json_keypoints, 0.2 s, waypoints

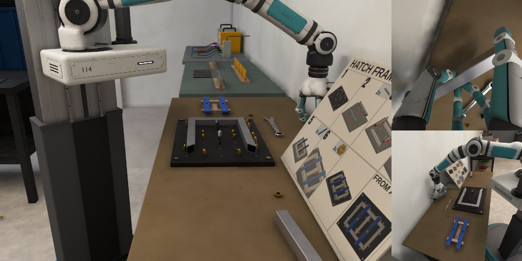R 484 573 911, 0 0 -100, -91 -42 0, 20, tips 0 -17 146, 100 -32 140, 8 16 145, -8 16 145, -99 -32 140. Base. Camera 1029 -380 1255, -72 60 -34, 64 77 -1
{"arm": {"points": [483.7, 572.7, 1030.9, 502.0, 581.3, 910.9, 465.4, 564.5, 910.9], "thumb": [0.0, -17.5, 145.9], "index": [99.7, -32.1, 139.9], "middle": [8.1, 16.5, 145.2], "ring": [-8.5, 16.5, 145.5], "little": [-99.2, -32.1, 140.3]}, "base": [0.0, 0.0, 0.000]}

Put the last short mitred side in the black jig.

{"arm": {"points": [480.4, 555.5, 1065.6, 492.0, 560.1, 945.6, 468.5, 551.0, 945.6], "thumb": [0.0, 10.0, 126.4], "index": [94.9, -31.2, 142.7], "middle": [0.7, -7.0, 131.2], "ring": [-1.0, -7.0, 131.0], "little": [-96.1, -31.2, 141.8]}}
